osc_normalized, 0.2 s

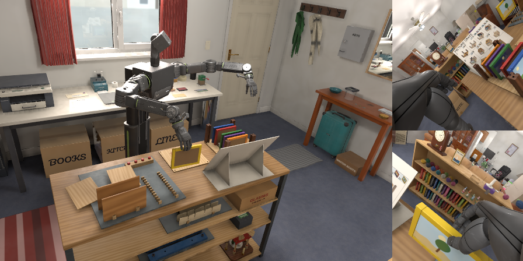R 609 -433 266, 8 15 -99, 89 -45 0, 9, tips 14 29 104, 18 51 105, 3 50 105, -11 49 102, -24 47 92. L 623 424 316, 15 -15 -98, -69 69 -21, 81, tips 13 10 103, 18 -89 104, 3 -90 105, -11 -90 102, -24 -88 86. Base. Camera 1238 -1546 1079, -41 77 -48, 86 51 9

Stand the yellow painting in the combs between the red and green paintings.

[0.010, 0.296, 0.056, 0.004, -0.001, 0.005, 1.00, -0.008, -0.002, -0.001, 0.000, 0.000, 0.000, 0.000, 0.000, 0.000, 0.000, 0.000, 0.000, 0.006, -0.004, 0.001, 0.000, 0.000, 0.000, 0.000, 0.000, 0.000, -1.00, 0.000, 0.000, 0.000, 0.000, 0.000, 0.000, 0.000, 0.000, 0.000, 0.000, 0.000, 0.000, 0.000, 0.000, 0.000, 0.000, 0.000, 0.000]
